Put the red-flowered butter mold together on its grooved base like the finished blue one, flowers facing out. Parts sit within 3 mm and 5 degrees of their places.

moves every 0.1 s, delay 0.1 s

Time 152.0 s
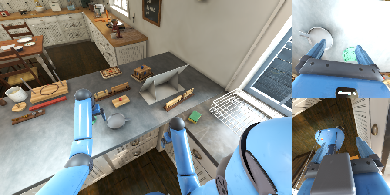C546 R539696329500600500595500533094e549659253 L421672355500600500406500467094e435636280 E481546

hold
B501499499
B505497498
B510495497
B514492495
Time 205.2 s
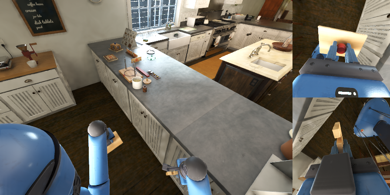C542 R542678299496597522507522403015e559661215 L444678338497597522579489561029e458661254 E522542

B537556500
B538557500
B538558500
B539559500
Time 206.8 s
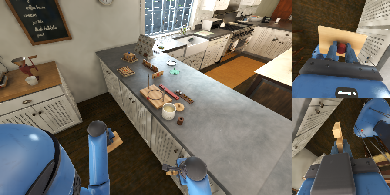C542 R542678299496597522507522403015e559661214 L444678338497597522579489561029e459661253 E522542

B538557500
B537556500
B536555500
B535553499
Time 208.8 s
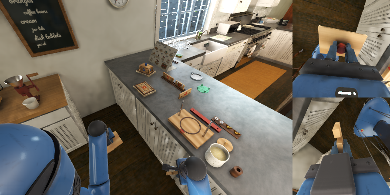C542 R542678298496597522507522403015e557661217 L444678338497597522579489561029e457661256 E522542

B505509500
B503505500
B502502500
hold
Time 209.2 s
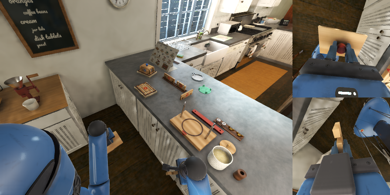C542 R542678298496597522507522403015e557661217 L444678338497597522579489561029e457661256 E522542

hold
hold
hold
hold
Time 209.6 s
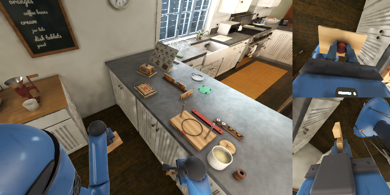C542 R542678299496597522507522403015e556661218 L444678338497597522579489561029e456661257 E522542

R505498509501499499500
R512497518501497499500
R520497527500495498500
R526496534501495497500
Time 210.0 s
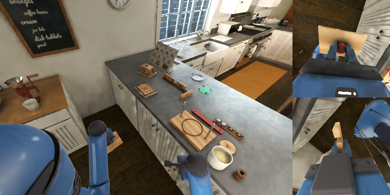C542 R545677304496597523511523403015e556661221 L444678338497597522579489561029e457661257 E522542

R531495536501495496500
R534494535500494496500
R536494533499494495500
R538495531499494495500
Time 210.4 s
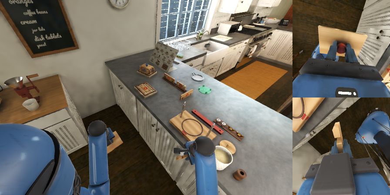C542 R559675320499597522521522405015e557659236 L444678338497597522579489561029e456661257 E522542

R539495528498494495500
R538495524498495496500
R532496518498496498500
R523497512498497499500
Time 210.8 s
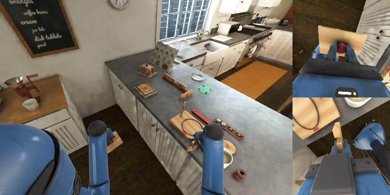C542 R576674332503598519530517406015e561655250 L444678338497597522579489561029e456661257 E522542

R512498506
hold
R500499499500500499500
hold
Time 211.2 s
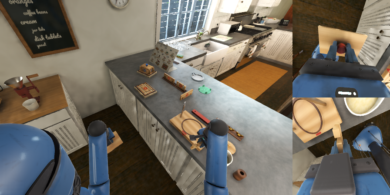C542 R580673334504598518532516406015e564653255 L444678338497597522579489561029e456661257 E522542

hold
hold
B501507503
B503518507
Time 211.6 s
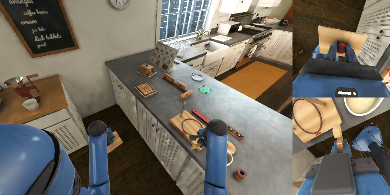C542 R580673334504598518532515406015e564653255 L444678338497597522579489561029e456661257 E522542

B505531512
B507542517
B508550520
B508554521
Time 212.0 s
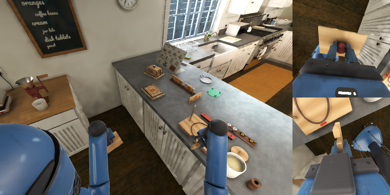C542 R580673335504598518532516406015e565653253 L443678339496597523579489561029e458661256 E522542

B508556522
B509554521
B508548519
R502499498 B506540517
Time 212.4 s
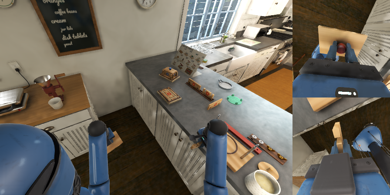C542 R581673334504598517532515406015e568653252 L444678338497597522579489561029e460661255 E522542

B504530513
B503519508
hold
B502500500
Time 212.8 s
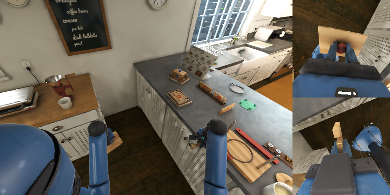C542 R581673334505598517532515406015e566653253 L445678338497597522579488561029e459661256 E522542

B504500500
B507501501
B510502501
B512503502
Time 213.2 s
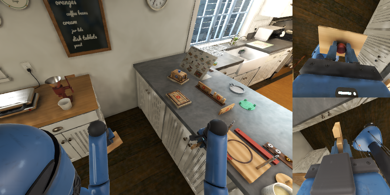C542 R580673335504598518532516406015e563653255 L444677339496597523579489561029e455661258 E522542

B514504502
B517504502
B519504502
B521505503
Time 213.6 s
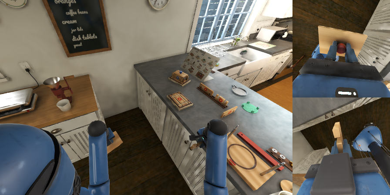C542 R580673334504598518532515406015e565653254 L444678338497597522579489561029e457661256 E522542

B523505504
B525506504
B527506504
B529507504
